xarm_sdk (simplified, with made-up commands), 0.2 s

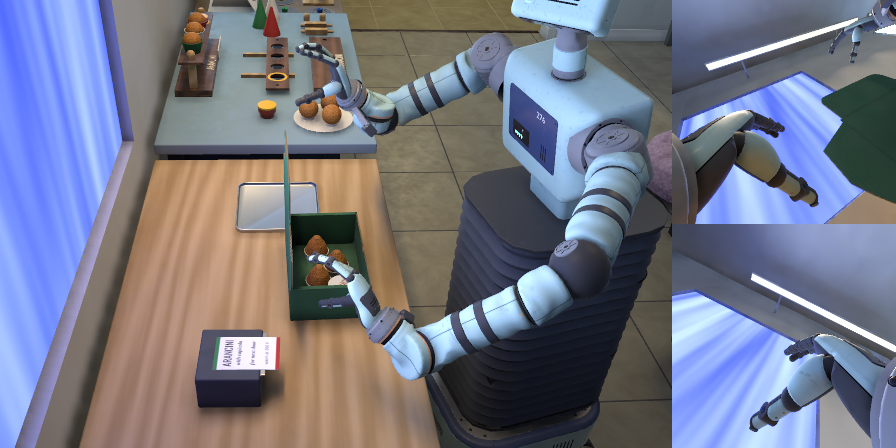R 599 -67 431, 99 15 8, -7 -6 100, 81, tips 12 -11 103, 18 89 104, 3 89 105. L 655 257 212, 70 -70 -18, -12 13 -98, 81, tips 13 10 103, 18 -88 105, 3 -89 105. Base. Camera 922 1094 989, -26 -76 -60, -95 30 4
right.set_servo_cartesian([599.0, -66.9, 430.9, 85.5, -2.6, 98.8])
right.set_gripper_position(850)
right.move_thumb(12.4, -10.6, 103.1)
right.move_index(17.7, 89.5, 103.9)
right.move_middle(3.2, 89.4, 105.3)
left.set_servo_cartesian([654.5, 257.1, 211.9, -100.2, 0.2, -135.1])
left.set_gripper_position(850)
left.move_thumb(12.6, 10.1, 103.3)
left.move_index(18.1, -87.6, 104.8)
left.move_middle(3.1, -89.4, 105.4)
base.move(0.0, 0.0, 0.0)

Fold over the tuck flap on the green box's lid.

right.set_servo_cartesian([604.7, -49.7, 401.5, 93.2, -2.9, 94.0])
right.move_thumb(12.8, -10.1, 103.5)
right.move_index(17.6, 89.1, 103.9)
right.move_middle(3.2, 89.1, 105.3)
left.set_servo_cartesian([654.2, 257.0, 211.8, -100.2, 0.2, -135.1])
left.move_thumb(12.6, 10.4, 103.7)
left.move_index(18.1, -89.1, 104.6)
left.move_middle(3.1, -89.6, 105.4)
base.move(0.1, 0.0, 0.0)
